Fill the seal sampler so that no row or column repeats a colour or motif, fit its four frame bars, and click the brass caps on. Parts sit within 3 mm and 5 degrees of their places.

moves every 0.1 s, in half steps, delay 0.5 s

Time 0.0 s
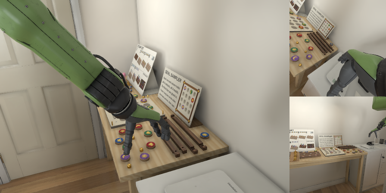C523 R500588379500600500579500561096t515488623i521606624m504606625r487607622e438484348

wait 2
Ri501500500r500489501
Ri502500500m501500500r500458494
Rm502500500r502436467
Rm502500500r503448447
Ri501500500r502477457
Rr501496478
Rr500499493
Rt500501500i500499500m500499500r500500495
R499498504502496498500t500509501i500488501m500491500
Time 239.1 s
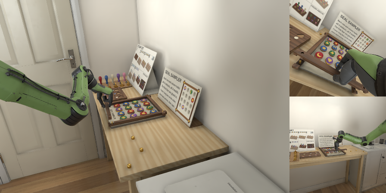C523 R445623519500600500598500519005t515532624i516559626m507544565r490538559e429592442

hold
R500510500500494498500
R502518500502488498500
R502516500
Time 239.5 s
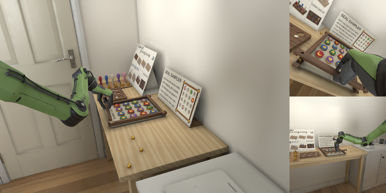C523 R445625519500600500598500520005t515532624i516559626m507544565r490538559e429593441

R500510500
R498510500
R500512500
R500512500
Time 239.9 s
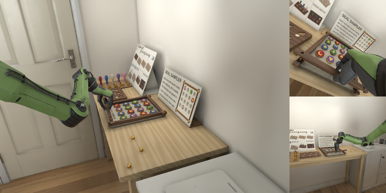C523 R445627519501600500597499525005t515532624i516559626m507544565r490538559e429593440

R500510498
R500506498500500500500
R500504500500500500500
R500504500
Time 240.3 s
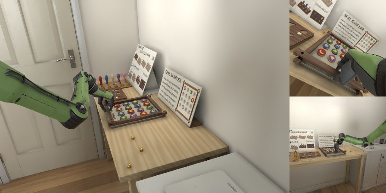C523 R445630519501600500597499526005t515532624i516559626m507544565r490538559e429594439

hold
hold
R502502500
R502500500
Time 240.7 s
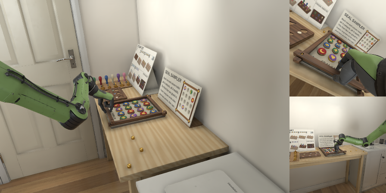C523 R445631519501600501597499526005t515532624i516559625m507544565r490538559e429594439

hold
R500500502
R498500502502500502500
R496502503
R496500501
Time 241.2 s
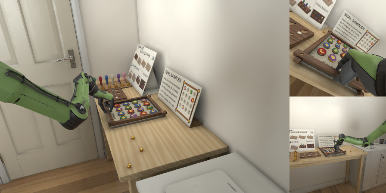C523 R446630519501600501597499526005t515531624i516559625m507544565r490538559e429594439

R496500499
R497500496500500500500
R499500496
R502500498
R504500499
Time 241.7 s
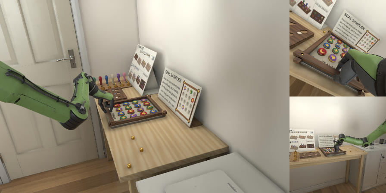C523 R445631520500600502597499526005t515531624i516559625m507544565r490538559e429594439

R502500500
R500502502
hold
hold
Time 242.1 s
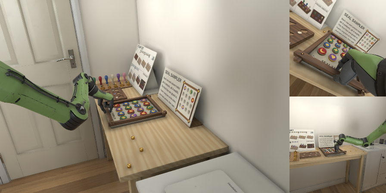C523 R445631519501600502597499526005t515532623i516559626m507544565r490538559e429595438

hold
hold
R500500498504500499500
R500500498506500499500
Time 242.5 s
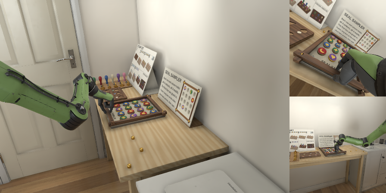C523 R445631519500600502597499525005t515532624i516559626m507544565r490538559e429595438

R498500500
R494500501
R494502501500500502500
R498502500
R498506500
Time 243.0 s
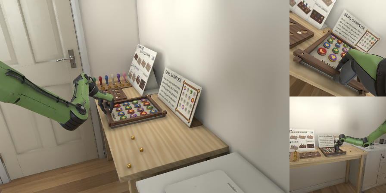C523 R445631519501600504597498525005t515532624i516559626m507544565r490538559e429595437

R500508500
R500510500
R500510500
hold
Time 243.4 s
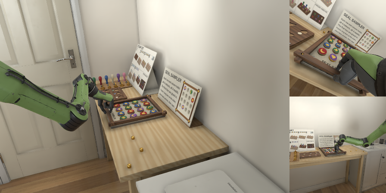C523 R445632519500600504597498525005t515532623i516559626m507544565r490538559e429595437

R500508500500500500500
hold
hold
R500504500496500501500
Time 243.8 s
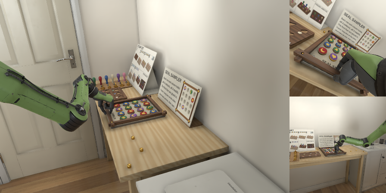C523 R445633519500600505597499525005t515532623i516559626m507544565r490538559e429595437

R500500502492500502500
R498500502
R496500501
hold
R498502498
R497502496
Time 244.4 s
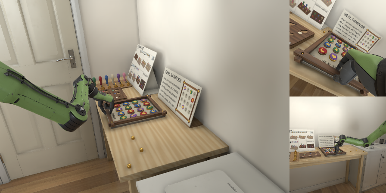C523 R445633519500600504597499526005t515532623i516559626m507544565r490538559e429595438

R501502496
R503502495498500498500
R504502497
R504502501
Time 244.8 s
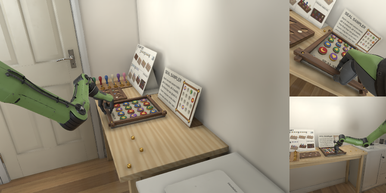C523 R445632519500600502597500526005t515532623i516559626m507544565r490538559e428595438

R505502503500500500500
R503502504
R501500506
R499500506502500502500
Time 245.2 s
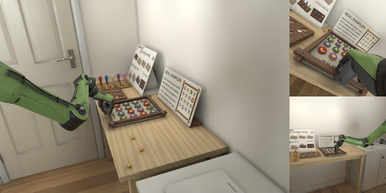C523 R445633519500600501597499526005t516532623i516559626m507544565r490538559e429595438

R497500505
R495500503
R494502501
R496502499
